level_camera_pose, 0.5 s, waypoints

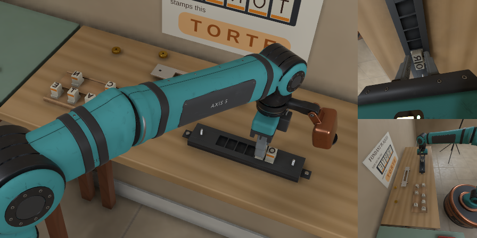R 210 849 759, -1 100 0, 41 0 91, 32. Camera 897, 2 71 70, 100 -2 0
R552712440499600500541500591032

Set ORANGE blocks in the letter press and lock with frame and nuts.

R537703446500600500540500592035
